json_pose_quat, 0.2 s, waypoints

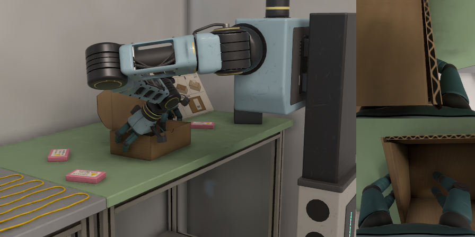R 470 -104 38, 0 -6 -100, -1 100 -6, 69, tips 18 -44 132, 19 41 131, -19 42 131, -19 -42 131. L 488 97 40, 67 2 -74, -2 100 1, 11, tips 18 15 129, 19 -13 127, -19 -12 129, -19 14 129. Base. Camera -430 1225 417, 53 -82 -20, -84 -54 0
{"right": {"position": [0.470, -0.104, 0.038], "rotation": [0.002, 0.006, -0.999, 0.032], "gripper": 0.069, "thumb": [0.018, -0.044, 0.132], "index": [0.019, 0.041, 0.131], "middle": [-0.019, 0.042, 0.131], "ring": [-0.019, -0.042, 0.131]}, "left": {"position": [0.488, 0.097, 0.040], "rotation": [0.360, -0.009, 0.933, 0.009], "gripper": 0.011, "thumb": [0.018, 0.015, 0.129], "index": [0.019, -0.013, 0.127], "middle": [-0.019, -0.012, 0.129], "ring": [-0.019, 0.014, 0.129]}, "base": [0.000, 0.000, 0.000]}

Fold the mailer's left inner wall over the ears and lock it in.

{"right": {"position": [0.463, -0.112, 0.091], "rotation": [-0.004, 0.004, -0.999, 0.039], "gripper": 0.099, "thumb": [0.018, -0.059, 0.132], "index": [0.019, 0.058, 0.131], "middle": [-0.019, 0.059, 0.131], "ring": [-0.019, -0.058, 0.131]}, "left": {"position": [0.477, 0.097, 0.076], "rotation": [0.222, -0.007, 0.975, 0.010], "gripper": 0.049, "thumb": [0.018, 0.038, 0.131], "index": [0.019, -0.038, 0.131], "middle": [-0.019, -0.040, 0.131], "ring": [-0.019, 0.039, 0.131]}}
